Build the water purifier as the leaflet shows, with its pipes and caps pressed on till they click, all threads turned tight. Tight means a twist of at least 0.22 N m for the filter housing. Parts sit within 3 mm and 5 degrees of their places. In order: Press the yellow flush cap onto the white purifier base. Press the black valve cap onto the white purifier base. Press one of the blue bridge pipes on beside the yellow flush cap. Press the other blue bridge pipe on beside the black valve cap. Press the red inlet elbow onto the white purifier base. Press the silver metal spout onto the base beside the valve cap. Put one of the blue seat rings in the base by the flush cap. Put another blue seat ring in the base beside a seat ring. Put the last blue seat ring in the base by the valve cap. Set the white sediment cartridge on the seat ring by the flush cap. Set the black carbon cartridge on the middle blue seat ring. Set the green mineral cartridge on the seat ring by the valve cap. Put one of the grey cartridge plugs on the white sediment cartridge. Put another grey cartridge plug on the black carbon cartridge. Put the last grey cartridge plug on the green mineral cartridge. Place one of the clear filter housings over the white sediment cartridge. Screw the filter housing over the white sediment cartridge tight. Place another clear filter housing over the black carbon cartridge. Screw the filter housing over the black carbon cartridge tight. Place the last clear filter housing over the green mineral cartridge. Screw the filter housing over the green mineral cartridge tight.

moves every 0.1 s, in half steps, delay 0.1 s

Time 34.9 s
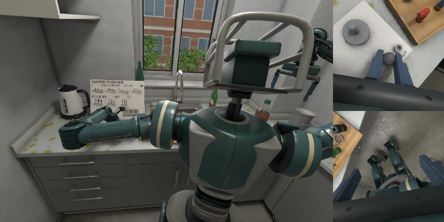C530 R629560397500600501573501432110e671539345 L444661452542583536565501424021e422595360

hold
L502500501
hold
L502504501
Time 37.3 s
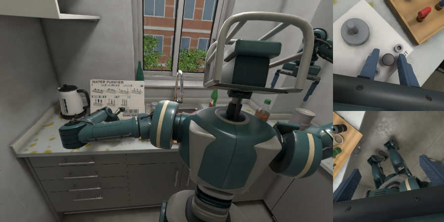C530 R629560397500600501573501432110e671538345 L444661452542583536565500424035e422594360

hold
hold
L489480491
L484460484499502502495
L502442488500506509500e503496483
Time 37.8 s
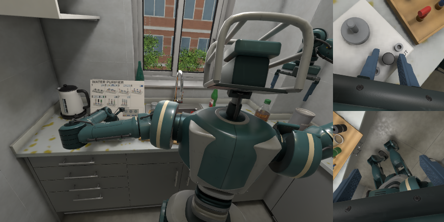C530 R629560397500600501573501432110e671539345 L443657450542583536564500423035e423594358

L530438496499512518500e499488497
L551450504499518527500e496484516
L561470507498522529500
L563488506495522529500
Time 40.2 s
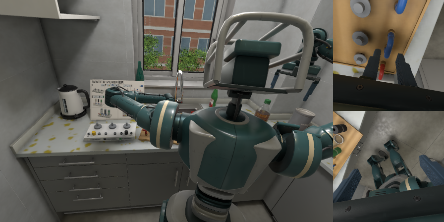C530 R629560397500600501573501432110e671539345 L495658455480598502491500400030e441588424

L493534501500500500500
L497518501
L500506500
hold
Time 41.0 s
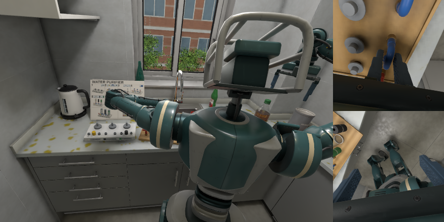C530 R629560397500600501573501432110e671539345 L494663455480598502491500400012e441589423

hold
hold
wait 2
L500484500
L496464500
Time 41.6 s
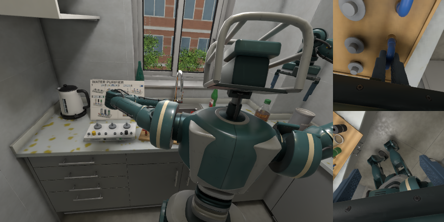C530 R629560397500600501573501432110e671539345 L494662455480598502491500400011e441589423

L485442498
L470432497500498500500
L440434496500496500500
L414446493500494500500
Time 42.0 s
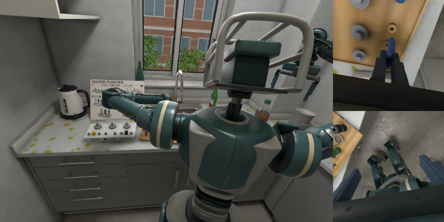C530 R629560397500600501573501432110e671539345 L488649455480598502492500400011e435586416

L398464490500492500500
L393482490499492502500
L389494492499492502500
L388500491499492502500
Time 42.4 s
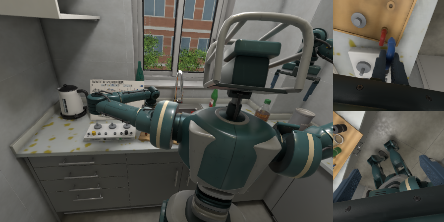C530 R629560397500600501573501432110e671539345 L468643452480598500497500400011e425586398

L388502491502492501500
L389504490502492501500e484508427
L389506490499492502500e492512438
L390508491499492502500
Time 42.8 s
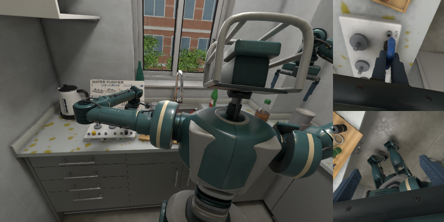C530 R629560397500600501573501432110e671539345 L441644450480598499504500400011e422588382

L392510492500492500500
L393512490500492500500
L395516491501494503500
L401524492501494503500e501504482
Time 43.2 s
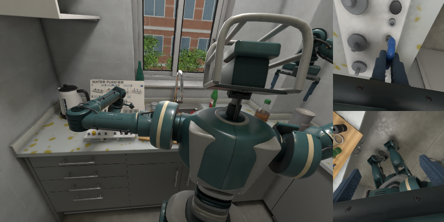C530 R629560397500600501573501432110e671539345 L418647447480598498509500400011e421588375

L423532493e500508491
L449534496502496501500
L478522499
L493508501
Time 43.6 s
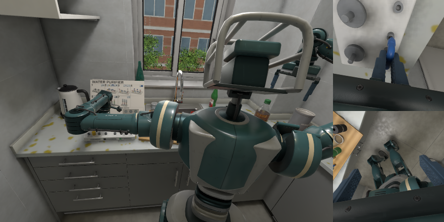C530 R629560397500600501573501432110e671539345 L406653446479598498512500401011e421588374

hold
hold
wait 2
L502498501
hold
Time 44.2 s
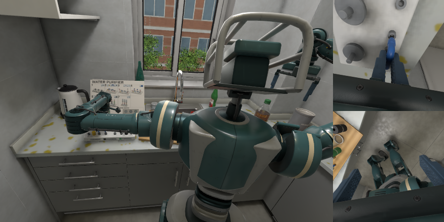C530 R629560397500600501573501432110e671539345 L406653446479598498512501401011e421588374

L502500501
hold
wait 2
L500508500498500499500
L500514500
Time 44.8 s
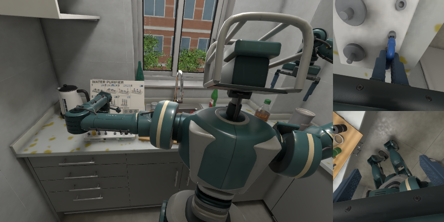C530 R629560397500600501573501432110e671539345 L406654446479598498512500401011e421588374

L500516500
L500514500
hold
hold
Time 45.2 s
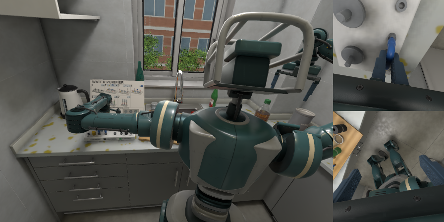C530 R629560397500600501573501432110e671539345 L406656446480598497512500401011e421588375

hold
hold
hold
hold
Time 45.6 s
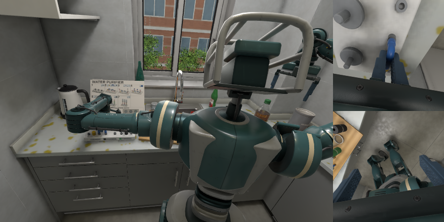C530 R629560397500600501573501432110e671539345 L406656446480598497512500401011e421588375

hold
L498500499
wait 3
L500504500
L500508500
L500512500
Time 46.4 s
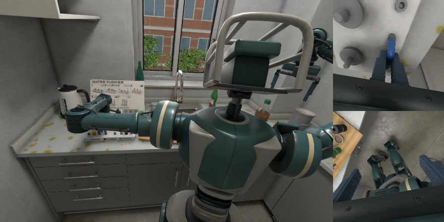C530 R629560397500600501573501432110e671539345 L406657446480598497512500401011e421588375

L498516499
L498520499
L498526499
hold
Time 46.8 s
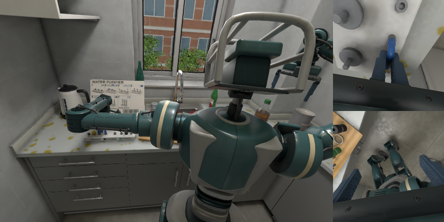C530 R629560397500600501574501432110e671539345 L406657446479598498512501401011e421588375

hold
L498516499
L498508499
L500500500
L500492500
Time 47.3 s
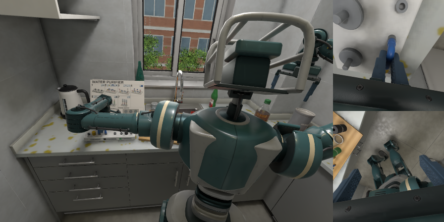C530 R629560397500600501573501432110e671539345 L406657446479598498512500401011e421588375

L500490500
hold
hold
L500490500500500500514
hold
